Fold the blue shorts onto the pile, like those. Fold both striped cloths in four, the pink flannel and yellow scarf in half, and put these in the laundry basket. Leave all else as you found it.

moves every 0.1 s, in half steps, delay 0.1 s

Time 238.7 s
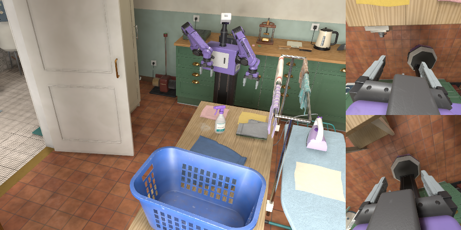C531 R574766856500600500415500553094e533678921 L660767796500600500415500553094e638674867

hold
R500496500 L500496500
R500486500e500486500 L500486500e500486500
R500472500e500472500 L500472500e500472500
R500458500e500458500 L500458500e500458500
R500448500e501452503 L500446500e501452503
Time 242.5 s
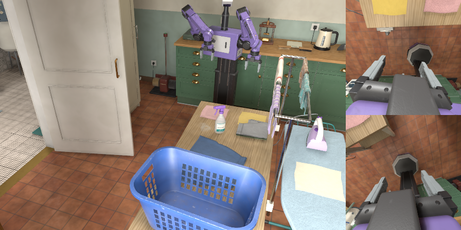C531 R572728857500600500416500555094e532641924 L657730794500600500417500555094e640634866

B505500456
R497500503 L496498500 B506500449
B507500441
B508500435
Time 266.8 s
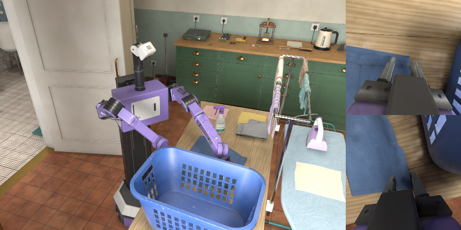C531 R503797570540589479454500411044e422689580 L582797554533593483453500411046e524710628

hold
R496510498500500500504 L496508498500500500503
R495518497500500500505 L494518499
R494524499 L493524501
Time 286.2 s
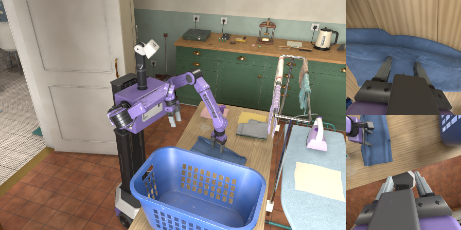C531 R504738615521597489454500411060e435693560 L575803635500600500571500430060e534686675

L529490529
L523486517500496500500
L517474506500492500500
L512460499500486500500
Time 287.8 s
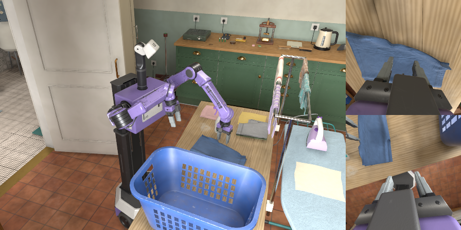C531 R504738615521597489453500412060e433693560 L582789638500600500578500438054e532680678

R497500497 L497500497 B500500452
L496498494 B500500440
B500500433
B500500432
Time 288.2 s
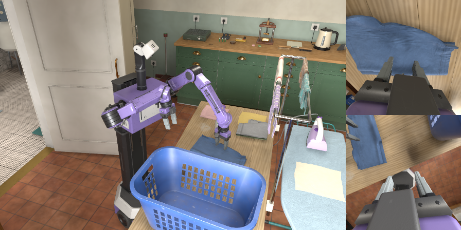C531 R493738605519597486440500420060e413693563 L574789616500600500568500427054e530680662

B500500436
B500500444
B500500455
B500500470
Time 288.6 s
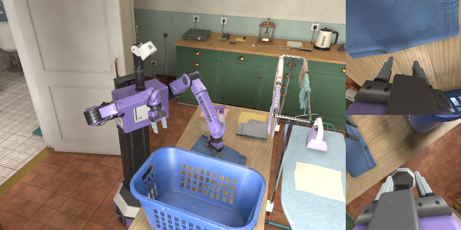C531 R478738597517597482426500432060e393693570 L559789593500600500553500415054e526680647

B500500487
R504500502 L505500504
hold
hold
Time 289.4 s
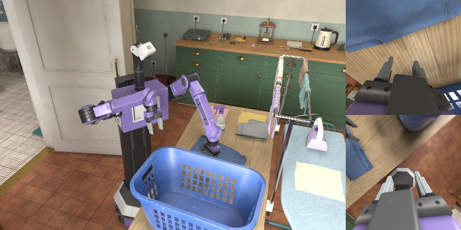C531 R475738596516597482424500435060e391693571 L556789589500600500550500413054e525680645

L524500511500492500500
L546500519502484501503
L572500526502478501500
L584502528502474501500
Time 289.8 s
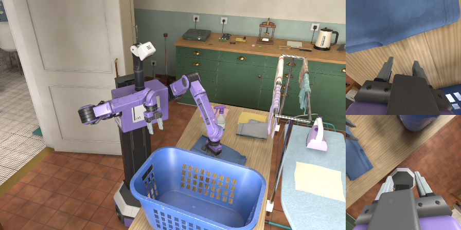C531 R475738596516597482424500435060e391693571 L561789591499600501555501417057e528681646

L599502530501468503500
L608504528501462503500
L613504523502460501500
L610508520502460501500
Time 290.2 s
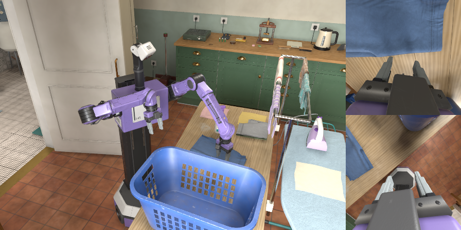C531 R475738596516597482424500435060e391693571 L580789596497600501572503431057e538687647

L598516512504466502500
L586524504505472504500
L571530500504478506500
L556532497504482506500
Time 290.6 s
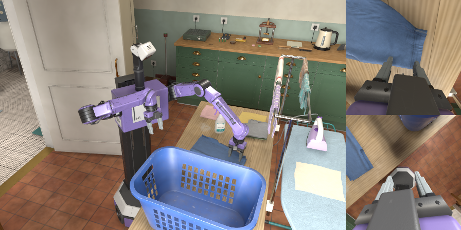C531 R475738596516597482424500435060e391693571 L596792598495600503584506446057e546696647

L534522498501488503500
hold
L503500499
hold
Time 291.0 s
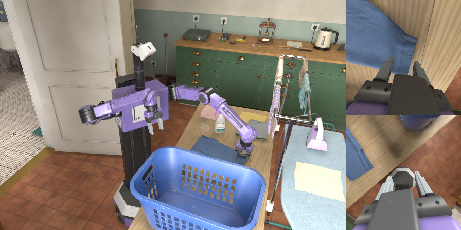C531 R475738596516597482424500435060e391693571 L604796598492600504588509454057e551706646

hold
L500508500
L500514500
L500520500
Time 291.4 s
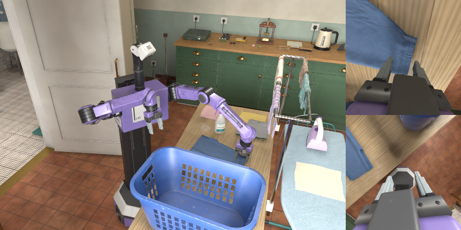C531 R475738596516597482424500435060e391693571 L604797598492600504588508454057e551707646

L500522500
L500526500
L500528500
L500524500
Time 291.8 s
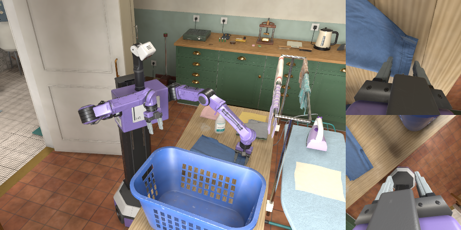C531 R475738596516597482424500435060e391693571 L604802598492600504588509454057e552710646

L500518500
hold
hold
L500502500
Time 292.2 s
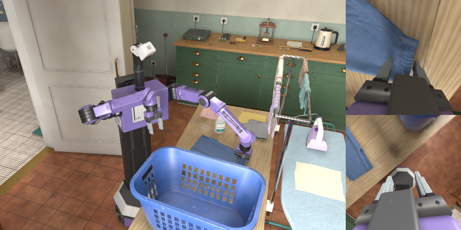C531 R475738596516597482424500435060e391693571 L604804598492600504588508454057e552712645

hold
hold
L497502503500500500496
L494502504
L492502503500500500496
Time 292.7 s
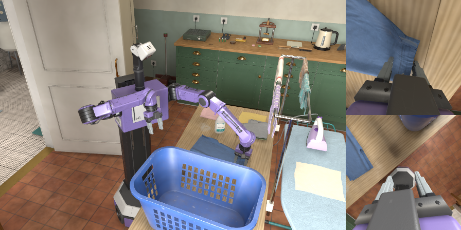C531 R475738596516597482424500435060e391693571 L604805598493600503588508454053e552711645

L492502503
L491502505502500501496
L493500506
L494502504500500500496
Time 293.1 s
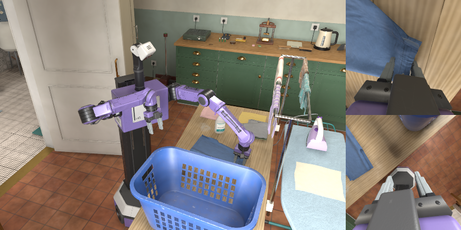C531 R475738596516597482424500435060e391693571 L602805599492600504588509454045e551710645

L494502504
L492502503500500500496
L491502505
L492502503500500500496
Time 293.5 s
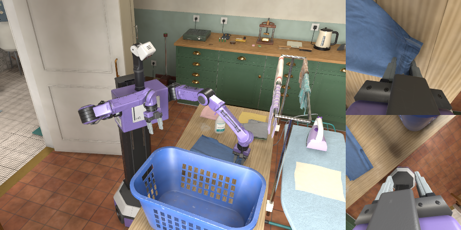C531 R475738596516597482424500435060e391693571 L601805600492600504588509454038e550708645

L494500504
L494500504500500500496
L492500503
L492500503500500500496
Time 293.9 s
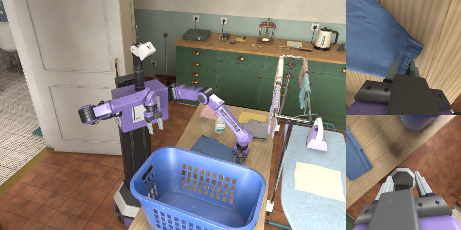C531 R475738596516597482424500435060e391693571 L600804600492600504588509454030e550706645

L492500503
L495500502500500500496
hold
L499502502500500500496
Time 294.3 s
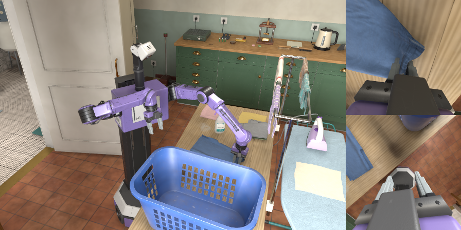C531 R475738596516597482424500435060e391693571 L599804601492600504588509454023e549705645

hold
L500502500500500500496
L500498500
L499486502500500500496
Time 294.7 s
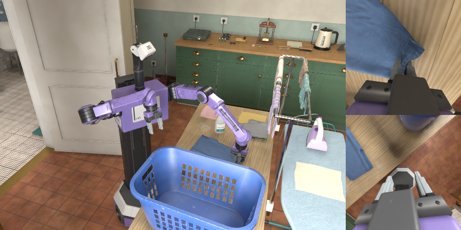C531 R475738596516597482424500435060e391693571 L599804601492600504588509454016e549705645

L497468503498500499500
L492452503499500497497
L489442506497500497500
L482436511498500495497
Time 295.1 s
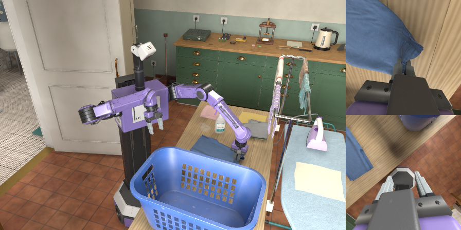C531 R475738596516597482424500435060e391693571 L597797601494600503588507453012e547698647

L474432514
L463432518499500497497
L454432523499500497500
L448440527497500497500
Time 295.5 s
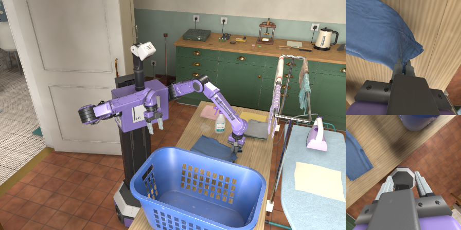C531 R475738596516597482424500435060e391693571 L591784605496600501588504453011e540684651

L447446529498500495500
L447458529
L451466526
L454474523500500500500
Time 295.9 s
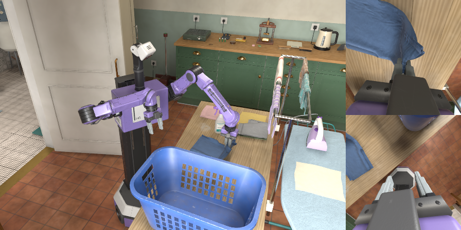C531 R475738596516597482424500435060e391693571 L583776609499600500588501453011e532675655

L462480520
L474488514498500499500
hold
L497498501500500500500
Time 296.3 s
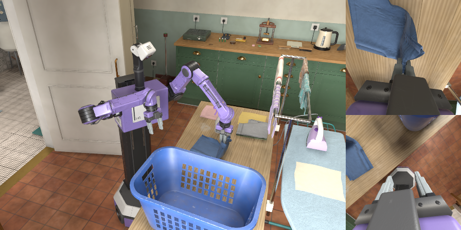C531 R475738596516597482424500435060e391693571 L576773613500600499589500453011e526669659

hold
hold
hold
L482498510
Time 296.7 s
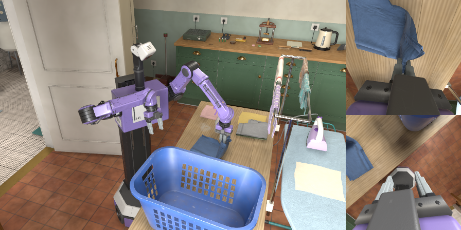C531 R475738596516597482424500435060e391693571 L576773613500600500589500453011e526669659

L465496519
L451494526499500497500e467474524
L445492528
L443494529
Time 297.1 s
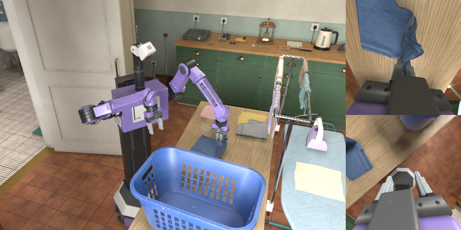C531 R475738596516597482424500435060e391693571 L568772617501600499589499454011e520665662

L442498530
L438502533499500497500
L433506535
L430514538
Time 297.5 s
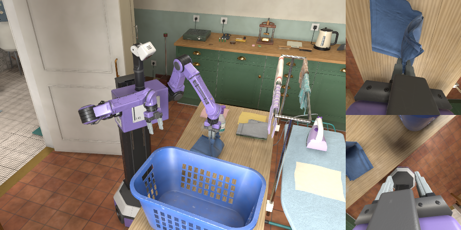C531 R475738596516597482424500435060e391693571 L557772623503600499589497454011e512661667

L428522537500500500500
L430532536
L434536533498500499500
L438544533499500497500
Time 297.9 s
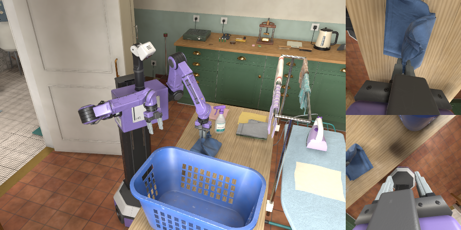C531 R475738596516597482424500435060e391693571 L544778629503600498589496454011e505659670

L445550530
L453554525
L462556520498500499500
L474556514
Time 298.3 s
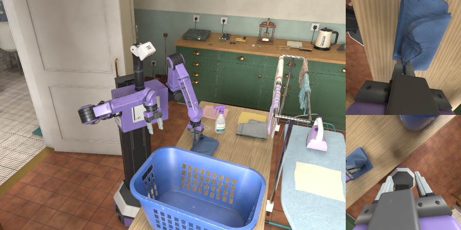C531 R475738596516597482424500435060e391693571 L535788634505600498589495454011e504660667

L479554512499500497500
L485554509
L489552506
L495534502498500499500
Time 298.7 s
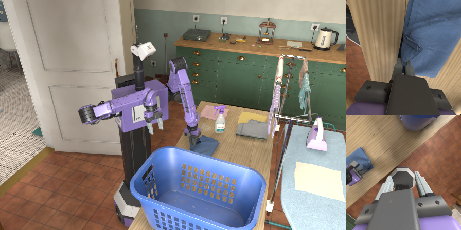C531 R475738596516597482424500435060e391693571 L532798636506600497588494454011e509664659

L497516501
hold
hold
hold
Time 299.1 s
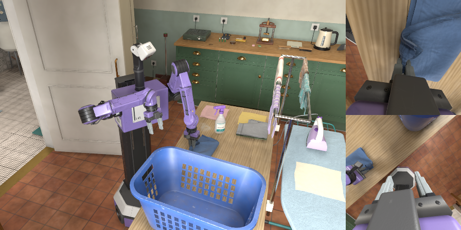C531 R475738596516597482424500435060e391693571 L531800636506600497588493454011e510665658

hold
L497500501501500503495
L495500502504500506511
L491500505505500509500
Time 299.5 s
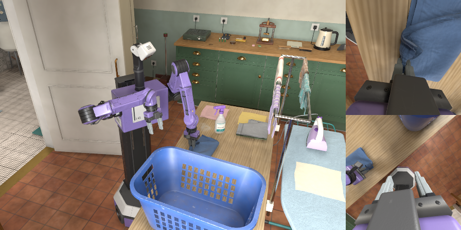C531 R475738596516597482424500435060e391693571 L531800636505600497589495454021e511665658

L489500506505500509514
L486498507505500509500
L483498508505500509514
L480498510506500511500
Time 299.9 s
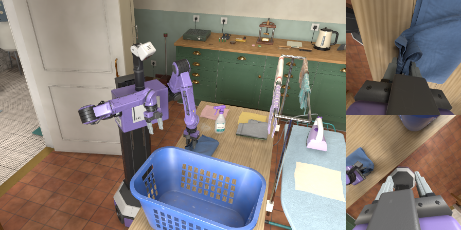C531 R475738596516597482424500435060e391693571 L528800637499600501589501454049e512665658

L476498513506500511510
L474498514506500511500
L470496517508500512505
L468492516507500514500
